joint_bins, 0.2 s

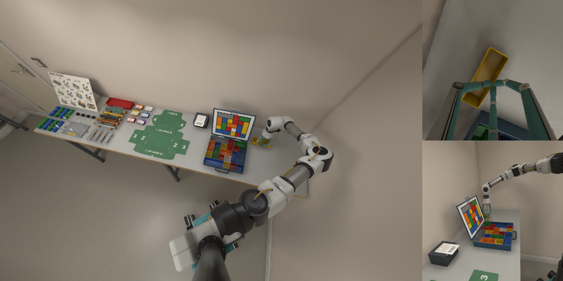R joints 68 87 -94 71 -82 64 24, 388 -654 892, 0 0 -100, -75 66 0, 0, tips 0 -6 199, 4 4 199, -4 4 199. Torso joints 471. Base. Head -25 60. Camera 36 -42 1979, 45 -21 -87, -43 -90 -1

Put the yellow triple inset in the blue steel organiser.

134 133 134 134 123 139 130 25 128 127 128 128 128 128 128 128 128 128 128 128 128 128 128
